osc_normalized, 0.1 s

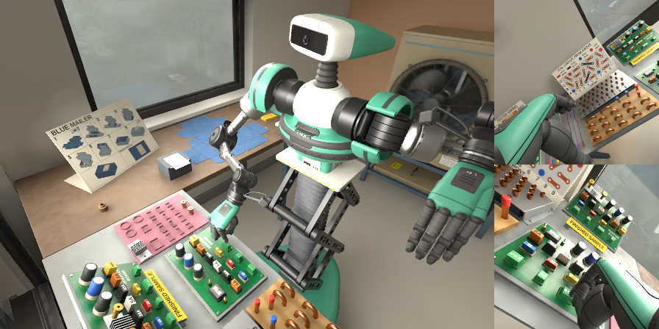R 401 -51 43, 3 2 -100, 100 1 3, 0, tips 21 44 80, 18 46 124, 6 44 74, -10 40 66, -22 39 60. L 295 422 394, 0 -1 -100, -100 0 0, 96, tips 15 12 123, 21 -106 124, 4 -106 125, -13 -107 122, -28 -104 102. Base. Camera 775 448 783, -56 -60 -57, -73 69 0

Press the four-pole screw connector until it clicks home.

[0.012, 0.009, 0.044, 0.000, 0.000, 0.000, 1.00, 0.000, 0.000, 0.000, 0.000, 0.000, 0.000, 0.000, 0.000, 0.000, 0.000, 0.000, 0.000, 0.000, 0.000, 0.000, 0.000, 0.000, 0.000, 0.000, 0.000, 0.000, -1.00, 0.000, 0.000, 0.000, 0.000, 0.000, 0.000, 0.000, 0.000, 0.000, 0.000, 0.000, 0.000, 0.000, 0.000, 0.000, 0.000, 0.000, 0.000]
